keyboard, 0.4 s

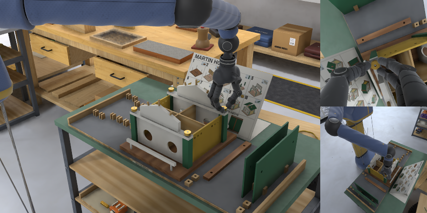R 236 770 1382, 0 100 0, -92 0 -38, 15, tips 0 -18 175, 15 20 177, -15 20 178. Base. Camera 968, -1 49 87, 100 3 0

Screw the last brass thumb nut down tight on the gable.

> a2 w2 q29 z6 thumb 0 -5 0 index 0 4 0 middle 0 3 0
